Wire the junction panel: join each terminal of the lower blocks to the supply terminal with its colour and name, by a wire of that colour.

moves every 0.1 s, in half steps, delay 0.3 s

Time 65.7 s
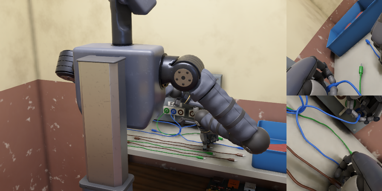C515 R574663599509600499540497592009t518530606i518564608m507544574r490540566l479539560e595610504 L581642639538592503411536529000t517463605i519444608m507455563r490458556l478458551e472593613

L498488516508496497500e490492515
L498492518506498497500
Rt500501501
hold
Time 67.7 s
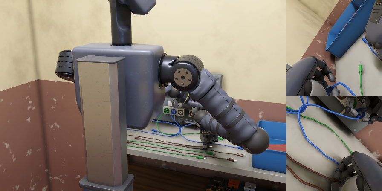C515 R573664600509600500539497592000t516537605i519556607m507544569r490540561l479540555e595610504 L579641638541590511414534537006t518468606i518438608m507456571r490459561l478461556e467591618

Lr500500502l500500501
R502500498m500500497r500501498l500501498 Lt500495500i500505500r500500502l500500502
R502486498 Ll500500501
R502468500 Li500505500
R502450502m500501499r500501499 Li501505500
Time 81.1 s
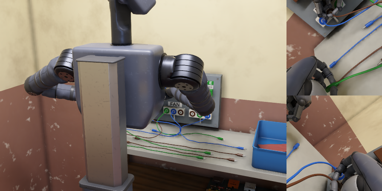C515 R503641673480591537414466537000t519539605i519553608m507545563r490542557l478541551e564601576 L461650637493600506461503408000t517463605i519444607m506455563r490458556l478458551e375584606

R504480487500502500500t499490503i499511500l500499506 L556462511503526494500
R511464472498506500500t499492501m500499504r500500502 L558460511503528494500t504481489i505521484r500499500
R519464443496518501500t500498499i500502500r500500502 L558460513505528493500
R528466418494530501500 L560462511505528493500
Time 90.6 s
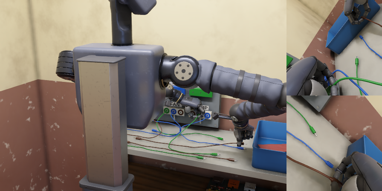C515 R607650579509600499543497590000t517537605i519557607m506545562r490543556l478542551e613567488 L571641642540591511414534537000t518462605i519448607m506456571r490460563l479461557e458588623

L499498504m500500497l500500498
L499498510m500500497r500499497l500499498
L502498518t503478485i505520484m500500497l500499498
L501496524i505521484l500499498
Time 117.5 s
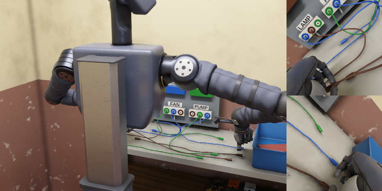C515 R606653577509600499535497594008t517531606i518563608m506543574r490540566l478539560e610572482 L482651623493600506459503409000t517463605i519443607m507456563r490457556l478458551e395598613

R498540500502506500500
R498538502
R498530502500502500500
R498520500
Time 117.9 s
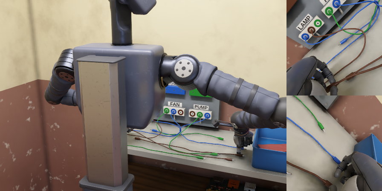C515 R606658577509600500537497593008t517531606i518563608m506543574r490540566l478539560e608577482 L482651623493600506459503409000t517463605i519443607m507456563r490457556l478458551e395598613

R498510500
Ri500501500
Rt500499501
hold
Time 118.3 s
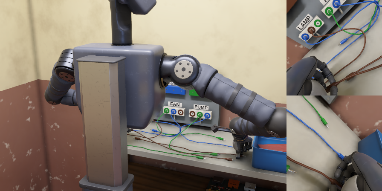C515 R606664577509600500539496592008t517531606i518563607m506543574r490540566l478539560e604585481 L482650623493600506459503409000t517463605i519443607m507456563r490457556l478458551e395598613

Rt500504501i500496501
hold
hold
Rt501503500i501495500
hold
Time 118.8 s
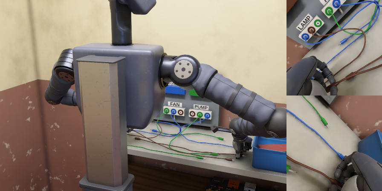C515 R605664577509600500538496592007t517531606i518563607m506543574r490540566l478539560e604585481 L482651623493600506459503409000t517463605i519443607m507456563r490457556l478458551e395598613

Rt500498500i500499500
Rt501508495i501492495m500501498r500500498l501501498
Rt502517490i503484490m500500497r500500497
Rt503521487i504481487m500500497l501500497
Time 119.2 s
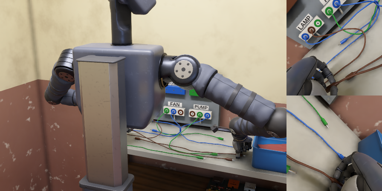C515 R605664578509600500538496592001t517535606i519558608m506543574r490540566l478539560e604585481 L482651623493600506459503409000t517463605i519443607m507456563r490457556l478458551e395598613

Rm500500497r500500497l501500497
Rt503520488i504480487m500500497r500500497
Rm500500497l500500498
R500498498m500500497r500500497l500500498
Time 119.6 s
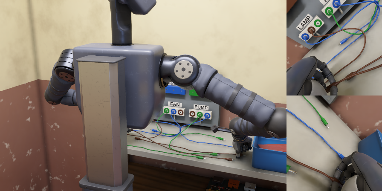C515 R605664577509600500538496592000t517537604i519557606m506543571r490540563l479539557e604585481 L482651623493600506459503409000t517463605i519443607m507456563r490457556l478458551e395598613

R500486498i504479486m500500497l500500498
R500468500e517466506
R502450504m500500497r500501498l500501498
R503444508
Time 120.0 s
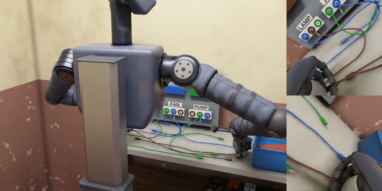C515 R605663577509600500539497592000t517538605i519557607m506543567r490540560l479539554e604585481 L482651623493600506459503409000t517463605i519443607m507456563r490457556l478458551e395598613

R503454508
R503470506m500501499r500501499l500501499
R501486504
hold
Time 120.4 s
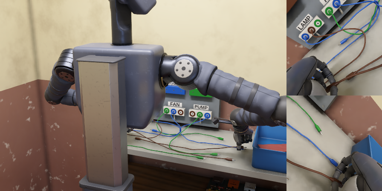C515 R606653578509600500539497592000t517537605i519557607m507544564r490541558l478540552e608576482 L482650623493600506459503409000t517463605i519443607m507456563r490457556l478458551e395598613

R500498500i504479485m500501499r499501499l500501499
hold
hold
hold
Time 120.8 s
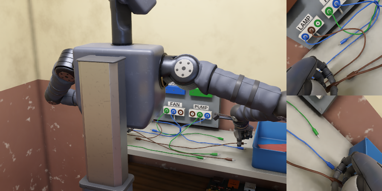C515 R606651579509600500539497592000t517537605i519557607m506544563r490541557l478541551e610573483 L482651623493600506459503409000t517463605i519443607m507456563r490457556l478458551e395598613

Lt504480488i505521484m500499500
R498498502500498500500
R492490513502492500500
R483482526504484499500
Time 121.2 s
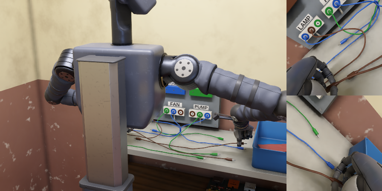C515 R606650579509600500539497592000t517537605i519557607m506545562r490542556l478542551e610572483 L482651623493600506459503409000t517463605i519443607m507455563r490457556l478458551e395598613

R475472541506474501500
R470466550508468501500
R469462554508466501500
R467464555508464503500
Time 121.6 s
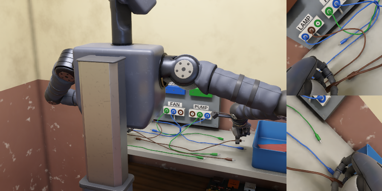C515 R604649582509600502533495594000t517537605i519557607m506545562r490542556l478542551e611572485 L482650623493600506459503409000t518463605i519443607m507455563r490457556l478458551e395598613

R465468555508464503500t504519488i504479484r500501500
R460472551508466503500
R456476550508466503500
R452484549510464501500
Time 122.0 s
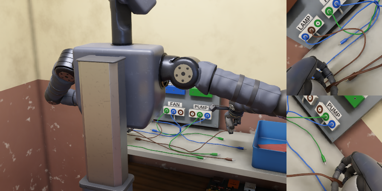C515 R597640595506599510505489599000t517537605i519557607m506545562r490542556l478542551e612573490 L482651623493600506459503409000t518463605i519443607m507455563r490457556l478458551e395598613

R447490545510464501500
R443496544508464501500
R441498544508464501500
R441500542508466501500
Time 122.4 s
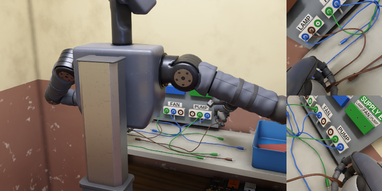C515 R586636606501598518479483596000t517537605i519557607m506545562r490543556l478542551e612580497 L482651623493600506459503409000t518463605i519443607m507455563r490457556l478458551e395598613

R439500542508466503500
R439500542508464503500
R439500542510464501500
R441502542510466501500
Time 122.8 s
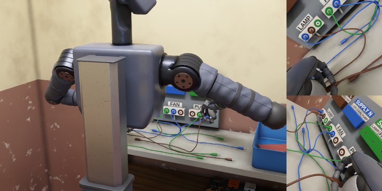C515 R574635616495597523455477586000t517537605i519557607m506545562r490543556l478542551e610589507 L482651623493600506459503409000t518463605i519443607m507455563r490457556l478458551e395598613

R441502542508466501500
R439500544508466501500
R439502546508464501500
R442508550508466503500
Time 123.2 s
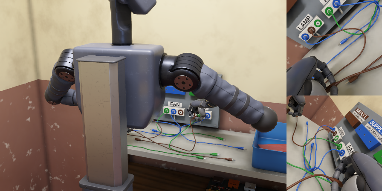C515 R560636625487595527435471570000t517537605i519557607m506545562r490543556l478542551e606597519 L482651623493600506459503409000t518463605i519443607m507455563r490457556l478458551e395598613

R449522561508470503500t505519489i505479483
R458530568506476501500
R471528556504484499500
R482522537504490499500
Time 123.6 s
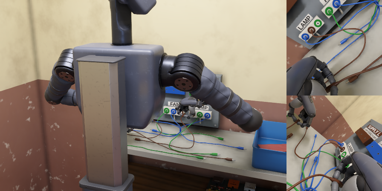C515 R549636634480594528421467552000t517537605i519557607m506545562r490543556l478542551e599603535 L482651623493600506459503409000t518463605i519443607m507455563r490457556l478458551e395598613

R494510517
hold
hold
hold
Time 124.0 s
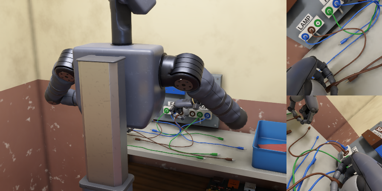C515 R541643647475592529415465539000t519537605i519556607m506545562r490543556l478542551e590606549 L482651623493600506459503409000t518463605i519443607m507455563r490457556l478458551e395598613

hold
hold
R504500514500500498500
R509500527
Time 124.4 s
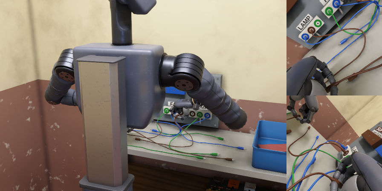C515 R542642647475592529415465539000t519537605i519556607m506545562r490543556l478542551e589606549 L482651623493600506459503409000t518463605i519443607m507455563r490457556l478458551e395598613

R510500533
R510500533
R509498525502500498500
R506498515
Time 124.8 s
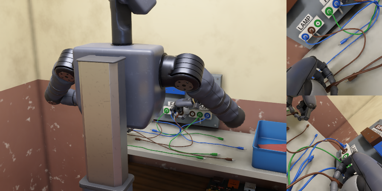C515 R543642650476593529414466539000t519537605i519556607m506545562r490543556l478542551e588605552 L482650623493600506459503409000t518463605i519443607m507455563r490457556l478458551e395598613

R505498507502500498500
R504498503504502498500
R508494503506502497500
R515490504508504497500t501519489
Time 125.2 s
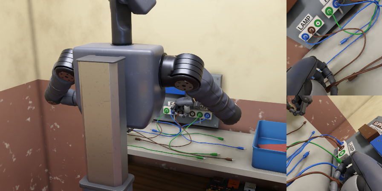C515 R544642655477593529414466538000t519537605i519556607m506545562r490543556l478542551e586604557 L482650623493600506459503409000t518463605i519443607m507455563r490457556l478458551e395598613

R517488508508504497500
R515492510506504497500
R513494510
hold
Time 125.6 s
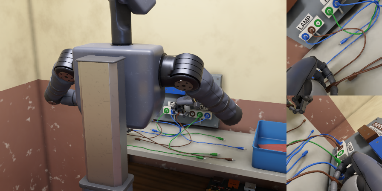C515 R545641655479592533414466538000t519537605i519557607m506545562r490543556l478542551e587604555 L481650623493600506459503409000t518463605i519443607m507455563r490457556l478458551e395598613

R511494507
hold
hold
R506498501t501515492i504483487
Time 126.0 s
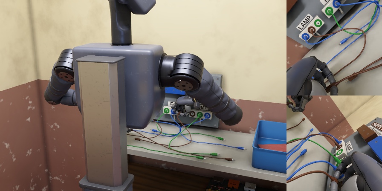C515 R546641656480592535414467538000t519537605i519557608m506545562r490543556l478542551e587604555 L481650623493600506459503409000t518463605i519443607m507455563r490457556l478458551e395598613

R502500498t500505498i501493496
R499500496t500499500i500501500
R499500496502500500500t501498500i500502500
R498500488t501497500i500503500
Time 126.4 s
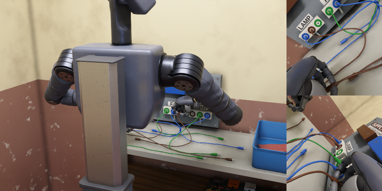C515 R546641656480592535414467538000t519537605i519557608m506545562r490543556l478542551e587604555 L481650623493600506459503409000t518463605i519443607m507455563r490457556l478458551e395598613

R495500480502500500500
R496498484t500498500
Rt499500500i500502500m500499503r500499502l501499502
R498500498t499500500m500498507r501497504l500499503
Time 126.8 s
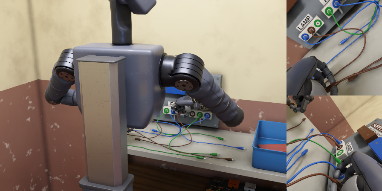C515 R546641655480591536414466538004t519534606i518559608m506545562r490543556l478542551e587605553 L482651623493600506459503409000t518463605i519443607m507455563r490457556l478458551e395598613

R498502500500498500500t499500501m500499508r500498506l501498506
Rm500499507r500499504l500499504
Rm500500505r500500502
Rt500504500i500496500m500500504r500500504l501499504
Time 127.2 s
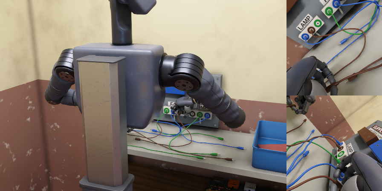C515 R545641653480591536414466538005t518533606i518562608m506543567r490541559l478541553e588606551 L482651623493600506459503409000t518463605i519443607m507455563r490457556l478458551e395598613

Rt500505500i500495500r500500504
Ri500495500
Ri501495500l500500501
Ri501495500
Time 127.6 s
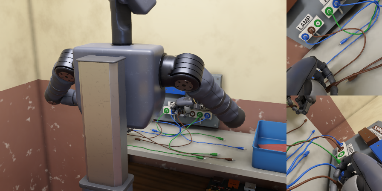C515 R545641653480591536413466537003t518534606i518560608m507543574r490540564l479539558e588606552 L482651623493600506459503409000t518463605i519443607m507455563r490457556l478458551e395598613

Rt500501500i501495500
Rt500501498i500496498
Rt501512492i502487491m500500497r500500498l500500498
Rt503521486i505480485r500500497l501500497
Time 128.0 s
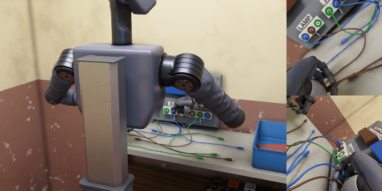C515 R545641653480591536413466537000t518537607i519555609m507543574r490540566l479539560e588606552 L482651623493600506459503409000t518463605i519443607m507455563r490457556l478458551e395598613

Rt503523484i505478482m500500497
Rm500500497r500500497l501501497
Ri505479483m500500497r500500497
Rm500500497l500500498
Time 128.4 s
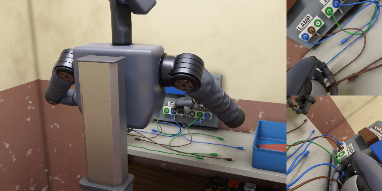C515 R545641653480591536413466537000t518538605i519552608m507543572r490540564l479539558e588606552 L482651623493600506459503409000t518463605i519443607m507455563r490457556l478458551e395598613

Rt503523485m500500497r500500497l500500498
hold
R503498506i505478482m500500497r500501497l500501498
R507496511
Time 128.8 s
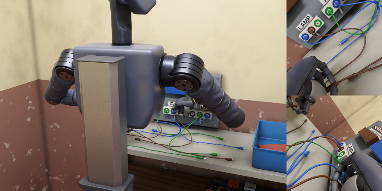C515 R545641653480591536413466537000t518538605i519552608m507544568r490540561l479540555e588606552 L482651623493600506459503409000t518463605i519443607m507455563r490457556l478458551e395598613

R510496517t503523484m500500497r500501498l500501498
R513494521
R515494524
R517492526t503523484m500501499r499501499l500501499
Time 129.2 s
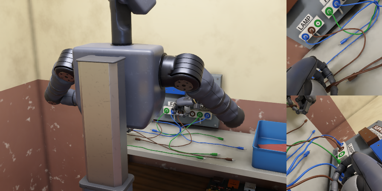C515 R545641653480591536413466537000t518539606i519552608m507544565r490541558l479540553e588605552 L482650622493600506459503409000t518463605i519443607m507455563r490457556l478458551e395598613

R517494526
hold
R512496513
R507498507
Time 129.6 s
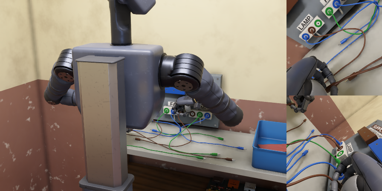C515 R545641655480591535413466537000t518539606i519552608m507544563r490542557l478542551e587605554 L481650622493600506459503409000t518463605i519443607m507455563r490457556l478458551e395598613

R507498505
hold
hold
R504500501i505478482r500501500 L509498505500506498500
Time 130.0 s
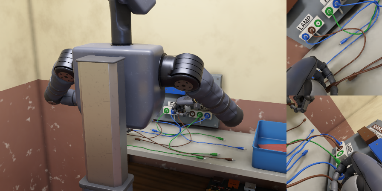C515 R545641655480591536413466537000t519539606i519552608m507545563r490542556l478542551e587605554 L482650623493600506459503409000t518463605i519443607m507455563r490457556l478458551e395598613

R499500496t501516490i503485488m500500502r500500501l500499501 L520496512502512498500
Rt500503497i500499496m500499507r500499503l501499503 L531494518503520496500
R501498496t500493500i499510499m500500508r500498508l501498507 L539490519503526496500
R504482487500504500500t499491502i498511500m500499508r500499505l501499504 L541488521503528494500
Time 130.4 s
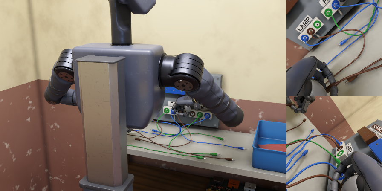C515 R545641654480591536413466537000t518539606i519552608m507545563r490542556l478542551e587605553 L483650623494600506456503410000t518463605i519443607m507455563r490457556l478458551e395598613

R509464477498510500500t500490502i499511500l500499502e531488474 L543488523503528494500
R513466462494520501500t499495501i499505501m499499503r500500502l500500502e543486454 L543488523505528493500
R516472450492530501500t500499500i500501500m499500502r500499503 L545488520505530493500
R515484442490534501500i500498500r500500502 L545488518503530494500
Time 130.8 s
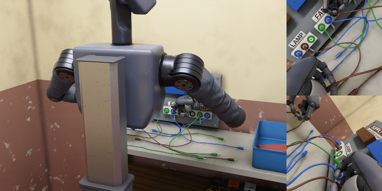C515 R546638653481591537414467539006t518532606i518562607m507544572r490541563l479540557e589605551 L491648628499600509440507420000t518463605i519443607m507455563r490457556l478458551e396595615

R515488442490536501500r500500502l500500501 L546488516503530494500e515480520
R513494442490536501500i500499500 L546490514505530491500e519480520
R515498444492536501500 L548490512505530491500e520484518
R515502444492536501500l501499501 L547492508503528494500
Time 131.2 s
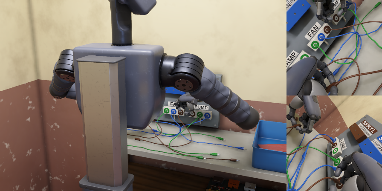C515 R550633642489593534425469559009t517530607i518564608m506543574r490540565l478540558e598602540 L501646632506599512425512435000t518463605i519443607m507455563r490457556l478458551e399592619

R515506444490536503500 L549492504503528494500
R517508443490536503500 L551492502503530494500
R517510443490536501500 L550492500505530493500
R517512443490536499500 L550492500505530493500
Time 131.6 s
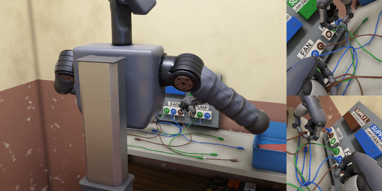C515 R553633629497595531444473578009t518530607i518564608m506543574r490540566l479539559e602601526 L512644635513598513413518454000t518463605i519443607m507455563r490457556l478458551e404589623

R517512443490536499500 L550494500503530494500
R517510443490536501500 L550492500503530494500
R517510443490536501500 L550494500503528494500
R517510443490536501500 L550494500503528494500
